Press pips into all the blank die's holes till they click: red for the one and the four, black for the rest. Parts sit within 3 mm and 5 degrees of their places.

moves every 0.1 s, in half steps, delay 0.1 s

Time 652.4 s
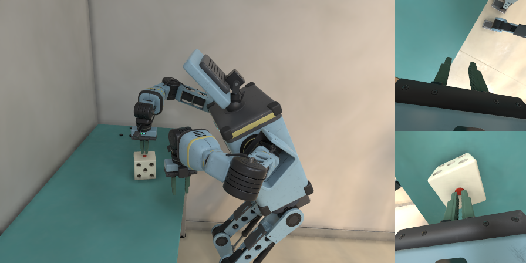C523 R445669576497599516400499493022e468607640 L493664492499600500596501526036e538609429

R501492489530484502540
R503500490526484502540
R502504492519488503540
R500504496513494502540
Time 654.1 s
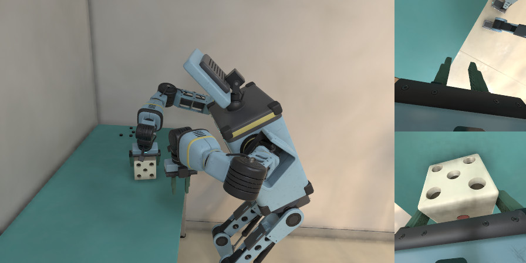C523 R445687576492593537402500480110e465614628 L493664492499600500596501526036e538609429

R500502500
R500500500498500499475
hold
R499500502500500500500
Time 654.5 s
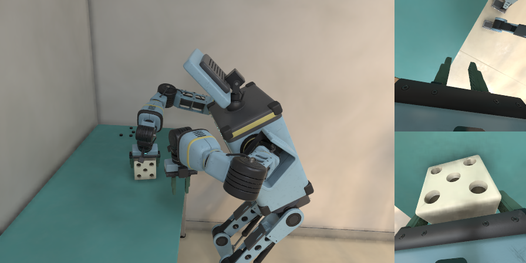C523 R445688576493593536402500480100e465614629 L493664492499600500596501526036e538609429

hold
R499498502
R500490500497500501500
R500482500494500499500
R500474500481500497500
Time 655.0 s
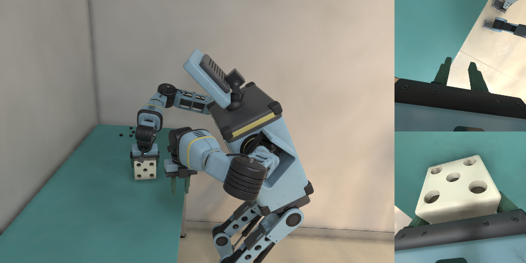C523 R445687577493593535402500480100e465614630 L493664492500600500596500526036e538609429

R503472499470500494500
R501470498466500492500e508494564
R501472498466500492500e509502563
R501476498465500494500e511508563
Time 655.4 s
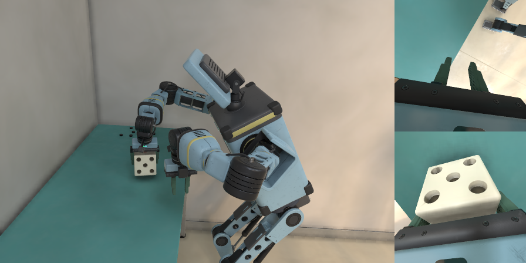C523 R445682576498599513402500480100e466614644 L493664492499600500596501526036e538609429

R501482498465500494500e511516559
R501484498466500492500e513522560
R503484499466500492500e514524556
R500488500466500492500e517524555
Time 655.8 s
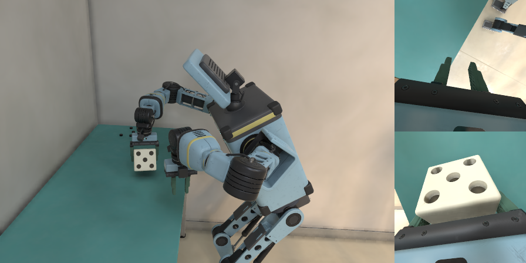C523 R445679576503599486402500480100e469619658 L493664492499600500596501526036e538609429

R500490500464498491500e518530554
R501490498463500493500e521532553
R502494501465500494500e520534546
R500492500465500494500
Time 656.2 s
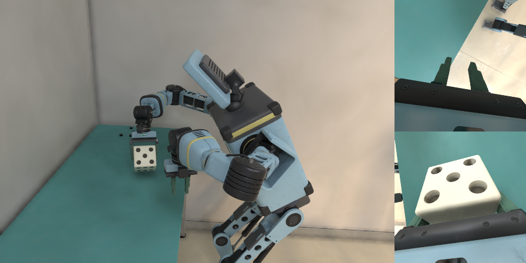C523 R445678576508591460402500480100e474626669 L493664492499600500596501526036e538609429

R502498501464500491500
R501498498464500491500
R500502500466500492500
R500502500465500494500
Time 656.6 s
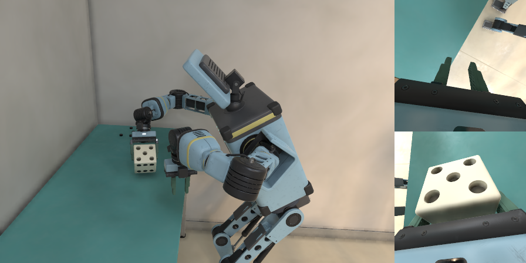C523 R445679576513577437402500480100e478636677 L493664492499600500596501526036e538609429

R500504500463500493500
R500506500464500491500
R500508500464500491500
R500508500466500492500
